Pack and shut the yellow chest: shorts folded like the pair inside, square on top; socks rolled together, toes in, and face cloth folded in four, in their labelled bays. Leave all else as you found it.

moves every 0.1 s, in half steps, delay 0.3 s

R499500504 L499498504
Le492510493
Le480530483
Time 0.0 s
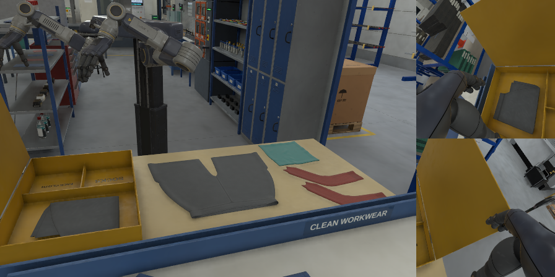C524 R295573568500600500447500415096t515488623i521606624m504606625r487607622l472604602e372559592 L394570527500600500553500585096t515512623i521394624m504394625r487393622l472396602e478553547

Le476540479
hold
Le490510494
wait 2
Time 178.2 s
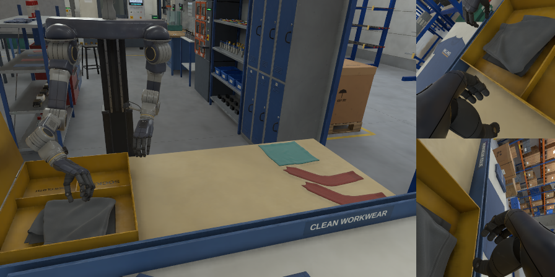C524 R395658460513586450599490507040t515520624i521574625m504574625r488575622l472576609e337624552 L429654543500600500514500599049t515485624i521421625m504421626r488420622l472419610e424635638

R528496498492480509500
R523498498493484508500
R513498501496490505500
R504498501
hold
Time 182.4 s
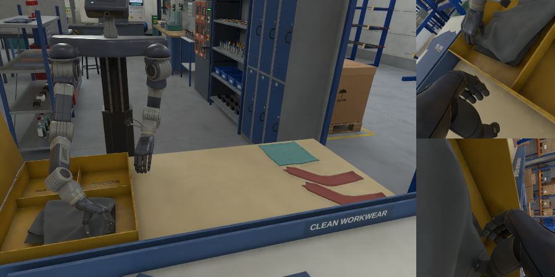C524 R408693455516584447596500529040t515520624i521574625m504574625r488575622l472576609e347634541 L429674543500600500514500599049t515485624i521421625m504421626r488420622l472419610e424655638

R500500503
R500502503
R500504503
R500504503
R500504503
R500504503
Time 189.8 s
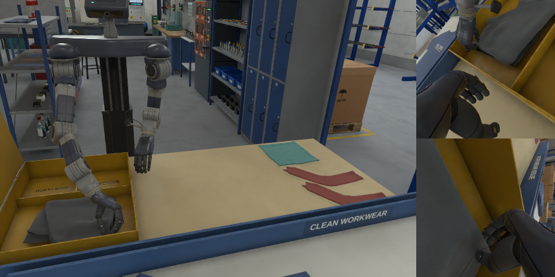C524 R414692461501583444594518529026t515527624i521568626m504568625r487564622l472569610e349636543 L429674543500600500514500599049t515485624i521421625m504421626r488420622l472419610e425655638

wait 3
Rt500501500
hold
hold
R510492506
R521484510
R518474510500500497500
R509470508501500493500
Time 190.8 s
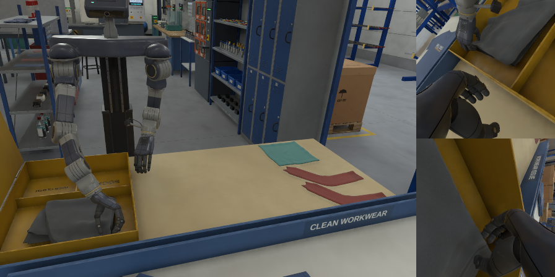C524 R414692461501583444594518529030t515524624i521570626m504569625r487569621l472571609e350636543 L429674543500600500514500599049t515485624i521421625m504421626r488420622l472419610e425655638

R499466507504500490500
R495462512503500487500
R493460515505500485500
R493460518503500487500
R494462516502502489500
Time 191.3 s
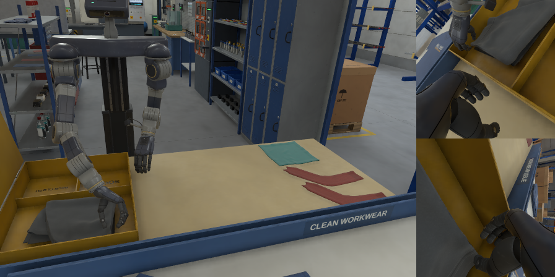C524 R418685463506583445595512529030t515525624i521570626m504569625r487569621l472571609e348638545 L429674543500600500514500599049t515485624i521421625m504421626r488420622l472419610e425655638

R495468515502500491500
R496480510502500494500
hold
hold
hold
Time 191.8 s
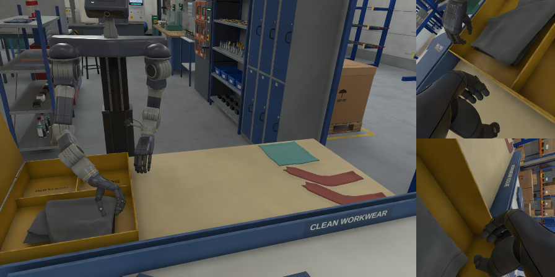C524 R416675466515584447596501529030t515525624i521570626m504569625r487569621l472571609e345641547 L429674543500600500514500599049t515485624i521421625m504421626r488420622l472419610e425655638

R500494503 L500496503
R500482503e498480496 L500482503e505486497
R499466502e498462496 L499466502e505468497
R499452502e501454496 L499454502e507460495
R500450503e501456496 L500450503e509462492
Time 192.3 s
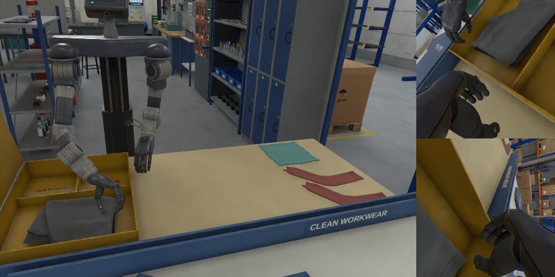C524 R416673467515584448596500529030t515525624i521570626m504569625r487569621l472571609e345639547 L429672543500600500514500599049t515485624i521421625m504421626r488420622l472419610e425654638

R500454503e501458496 L500454503e508462494
R500460503e501458498 L499460502e504462495
R499460502e501458498 L499460502e503462497
R499460502e501458498 L500462503e501460498
R500470503e503460500 L500472503e493458502
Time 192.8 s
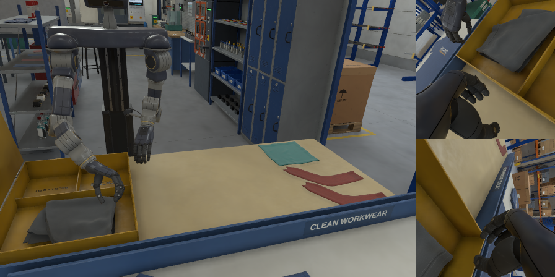C524 R416661467515584448596500529030t515525624i521570626m504569625r487569621l472571609e344628547 L429660543500600500514500599049t515485624i521421625m504421626r488420622l472419610e426643637

R500486503e502474501 Le492472503
L500498503
hold
hold
hold
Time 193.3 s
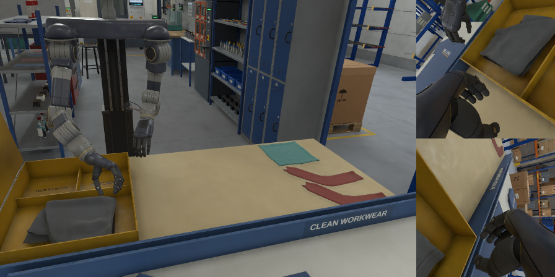C524 R416655467515584448596500529030t515525624i521570626m504569625r487569621l472571609e345620547 L429654543500600500514500599049t515485624i521421625m504421626r488420622l472419610e424635638

hold
B500503500
L499498502 B500508500
B500514500
B500520500
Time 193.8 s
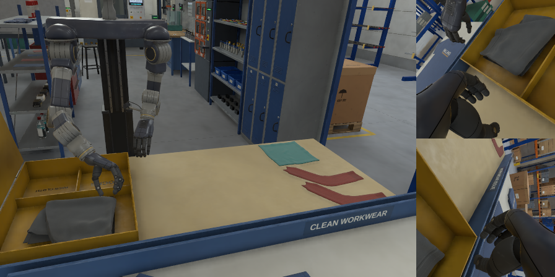C524 R416655466516584448596500529030t515525624i521570626m504569625r487569621l472571609e345620547 L429654543501600500514500599049t515485624i521421625m504421626r488420622l472419610e425635638

B500526500
B500531500
B500536500
B500541500
B501545500
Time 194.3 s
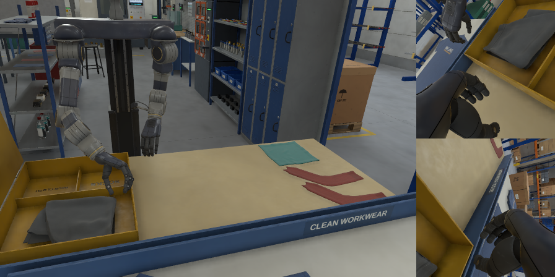C524 R428655470516584448596500529030t515525624i521570626m504569625r487569621l472571609e356620551 L440654547501600500514500599049t515485624i521421625m504421626r488420622l472419610e437635642

B501549499
B500553499
B500557500
B500560500
R502498504 B500563500
